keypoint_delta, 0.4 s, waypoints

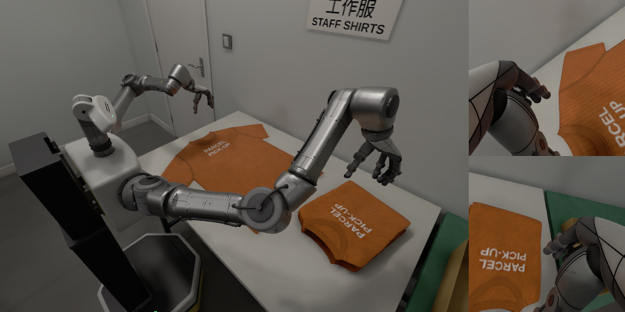R 364 460 477, -24 97 -7, 97 24 8, 88, tips 10 -2 134, 25 102 138, 6 104 135, -11 104 131. L -173 566 1115, -1 100 0, -72 -1 -70, 88, tips 10 2 134, 25 -102 138, 6 -104 135, -11 -104 131. Base. Camera 792, -1 63 78, 100 2 0

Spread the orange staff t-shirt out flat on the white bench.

R488537578531511493489494508t502510500i500491498m500488500r500488500 L524521526517501515487500486t502490500i500508497m500512500r500511500 B500500500
